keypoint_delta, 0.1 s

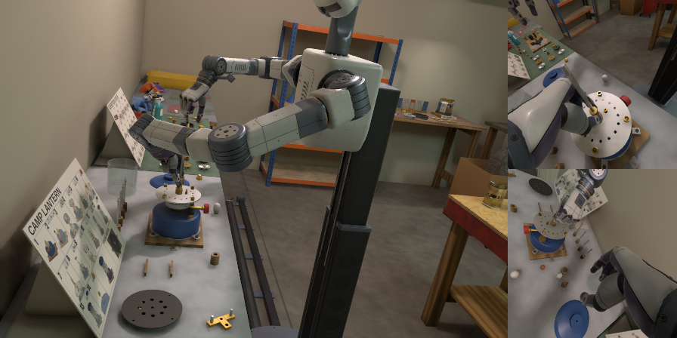R -166 405 1593, 0 100 0, -60 0 -80, 27, tips 15 18 124, 15 76 125, 6 44 75, -10 40 67, -21 39 60. L -157 540 1314, 34 94 -9, -21 -1 -98, 2, tips 16 -35 124, 16 -58 126, 7 -45 63, -10 -43 56, -22 -41 51. Base. Camera 1538, 5 33 94, 99 -15 0

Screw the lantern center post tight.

R500500500503500503498500496t500500500i500500500m500500500r500500500l500500500 L500499503498500499499500489t504466483i507535481m500500500r500500499l501500500 B500500500
